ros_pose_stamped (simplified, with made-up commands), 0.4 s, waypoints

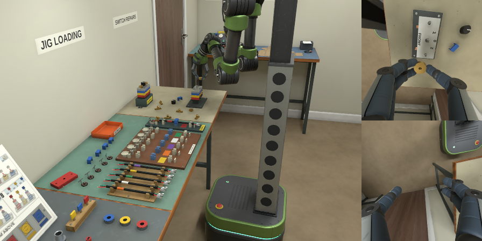R 230 -548 176, 0 0 -100, 9 100 0, 83, tips 0 -51 145, 12 50 147, -12 50 147. L 357 -170 155, 0 0 -100, 100 4 0, 16, tips 0 16 145, 12 -17 147, -12 -17 147. Base. Camera -149 1706 743, 29 -86 -41, -95 -31 -2
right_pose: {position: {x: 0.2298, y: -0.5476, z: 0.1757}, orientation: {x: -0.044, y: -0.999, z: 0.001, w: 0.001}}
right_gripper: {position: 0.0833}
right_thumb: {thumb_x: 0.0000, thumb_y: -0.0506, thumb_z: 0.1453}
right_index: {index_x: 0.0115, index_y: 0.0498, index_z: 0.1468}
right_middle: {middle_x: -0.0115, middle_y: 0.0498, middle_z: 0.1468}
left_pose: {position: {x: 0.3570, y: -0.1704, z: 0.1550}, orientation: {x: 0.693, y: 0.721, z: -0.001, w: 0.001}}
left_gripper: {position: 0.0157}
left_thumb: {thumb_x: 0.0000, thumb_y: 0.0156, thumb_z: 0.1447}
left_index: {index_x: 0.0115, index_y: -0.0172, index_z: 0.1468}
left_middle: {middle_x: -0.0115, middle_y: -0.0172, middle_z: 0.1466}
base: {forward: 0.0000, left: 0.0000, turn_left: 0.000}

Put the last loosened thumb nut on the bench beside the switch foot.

right_pose: {position: {x: 0.2296, y: -0.5481, z: 0.1754}, orientation: {x: -0.044, y: -0.999, z: 0.001, w: 0.001}}
right_thumb: {thumb_x: 0.0000, thumb_y: -0.0503, thumb_z: 0.1450}
right_index: {index_x: 0.0115, index_y: 0.0501, index_z: 0.1463}
right_middle: {middle_x: -0.0115, middle_y: 0.0501, middle_z: 0.1463}
left_pose: {position: {x: 0.3090, y: -0.2306, z: 0.0754}, orientation: {x: 0.693, y: 0.721, z: -0.001, w: 0.000}}
left_gripper: {position: 0.0010}
left_thumb: {thumb_x: 0.0000, thumb_y: 0.0089, thumb_z: 0.1424}
left_index: {index_x: 0.0115, index_y: -0.0093, index_z: 0.1445}
left_middle: {middle_x: -0.0115, middle_y: -0.0102, middle_z: 0.1446}
base: {forward: 0.0000, left: 0.0001, turn_left: 0.000}
